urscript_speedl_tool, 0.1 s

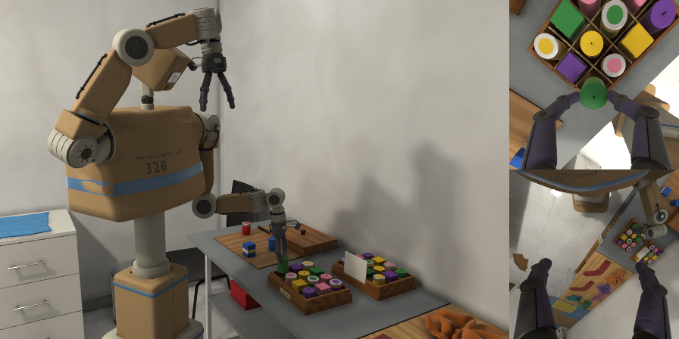R -105 72 1244, 12 99 -7, 50 0 87, 126, tips 0 -74 146, 0 74 147. L 115 662 1513, 13 99 -4, -31 0 -95, 37, tips 0 27 145, 0 -27 146. Base. Camera 781, 0 21 98, 100 -1 0

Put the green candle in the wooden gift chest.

speedl(in_tool([0.000, 0.000, 0.000, 0.00, 0.00, 0.00]), a=5) # right
rq_move(0) # right
set_thumb([0.000, 0.000, 0.000]) # right
set_index([0.000, 0.000, 0.000]) # right
speedl(in_tool([-0.015, -0.004, 0.122, 0.00, 0.00, 0.00]), a=5) # left
rq_move(210) # left
set_thumb([0.000, 0.000, 0.000]) # left
set_index([0.000, 0.000, 0.000]) # left
set_base([0.000, 0.000, 0.00])
